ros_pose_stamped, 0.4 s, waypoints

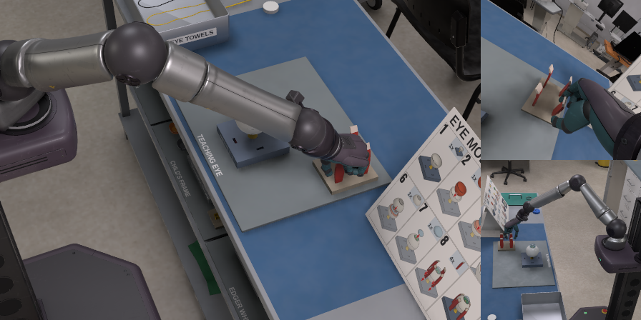R 637 -290 62, 0 14 -99, 100 -3 0, 21, tips 15 22 124, 15 71 125, 7 44 74, -10 40 66, -21 39 59. Base. Camera 33 -1201 1295, 26 61 -75, 92 -39 -1
pose: {position: {x: 0.6372, y: -0.2903, z: 0.0616}, orientation: {x: -0.716, y: -0.695, z: -0.051, w: 0.051}}
gripper: {position: 0.0207}
thumb: {thumb_x: 0.0154, thumb_y: 0.0220, thumb_z: 0.1242}
index: {index_x: 0.0149, index_y: 0.0715, index_z: 0.1254}
middle: {middle_x: 0.0066, middle_y: 0.0440, middle_z: 0.0740}
ring: {ring_x: -0.0098, ring_y: 0.0402, ring_z: 0.0658}
little: {little_x: -0.0212, little_y: 0.0390, little_z: 0.0595}
base: {forward: 0.0000, left: 0.0000, turn_left: 0.000}

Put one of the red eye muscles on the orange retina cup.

pose: {position: {x: 0.6375, y: -0.2904, z: 0.0613}, orientation: {x: -0.716, y: -0.695, z: -0.051, w: 0.050}}
gripper: {position: 0.0132}
thumb: {thumb_x: 0.0154, thumb_y: 0.0270, thumb_z: 0.1242}
index: {index_x: 0.0149, index_y: 0.0665, index_z: 0.1254}
middle: {middle_x: 0.0065, middle_y: 0.0439, middle_z: 0.0737}
ring: {ring_x: -0.0098, ring_y: 0.0403, ring_z: 0.0653}
little: {little_x: -0.0209, little_y: 0.0389, little_z: 0.0595}
